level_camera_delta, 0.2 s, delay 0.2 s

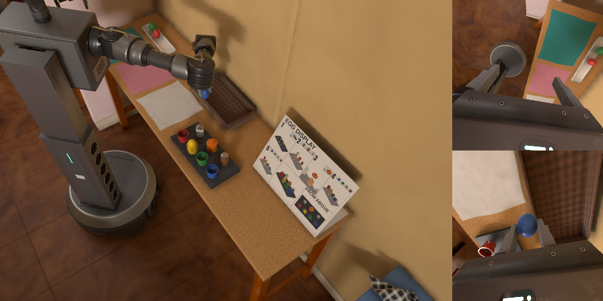R -90 1347 1295, 0 100 0, 84 0 54, 39. L -720 1136 1625, 0 100 0, 83 0 56, 110. Camera 1486, 1 82 58, 100 -1 0

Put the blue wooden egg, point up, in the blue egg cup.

R504499490500500500498 L500501500500500500500
